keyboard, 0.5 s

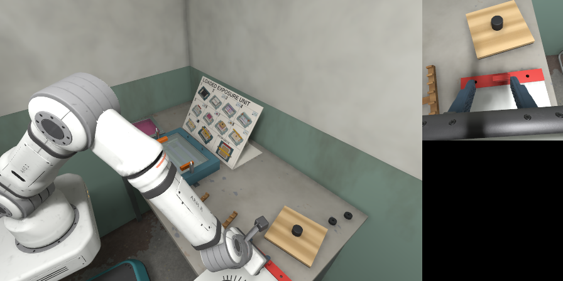R 122 647 333, 48 78 40, 62 2 -78, 56. Base. Camera 735, -1 61 79, 100 1 0

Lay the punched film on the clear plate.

> d9 f3 s11 q1 l2
